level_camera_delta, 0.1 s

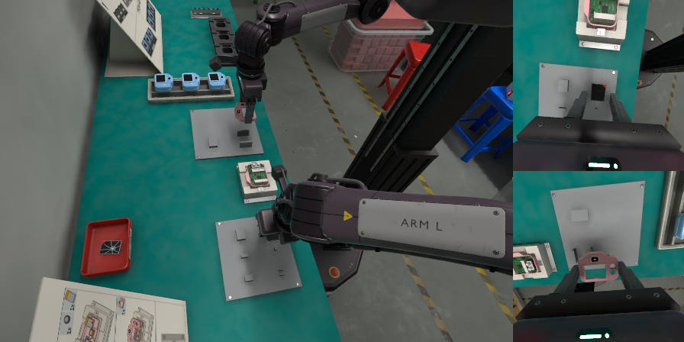R 33 560 633, 0 100 0, -21 0 98, 71. L 113 610 291, -5 97 25, 98 0 21, 42. Base. Camera 657, 9 80 59, 99 -11 0

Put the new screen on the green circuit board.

R500500500500500500489 L500504500499500500500 B500500500
